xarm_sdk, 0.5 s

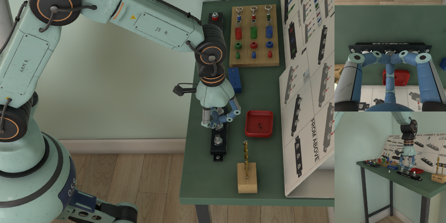R 478 67 41, 1 0 -100, 53 85 0, 1, tips 0 -8 132, 7 4 132, -8 5 132. Camera 552 -797 958, -16 70 -70, 99 8 -15
arm.set_servo_cartesian([477.9, 66.8, 40.6, 179.8, 0.4, 147.7])
arm.set_gripper_position(5)
arm.move_thumb(0.0, -8.0, 132.3)
arm.move_index(7.1, 3.9, 132.5)
arm.move_middle(-8.0, 4.6, 132.2)

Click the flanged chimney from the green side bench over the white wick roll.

arm.set_servo_cartesian([477.9, 66.7, 34.6, 179.8, 0.4, 147.7])
arm.set_gripper_position(0)
arm.move_thumb(0.0, 0.0, 126.3)
arm.move_index(-3.9, -3.2, 123.4)
arm.move_middle(3.0, -1.4, 123.2)
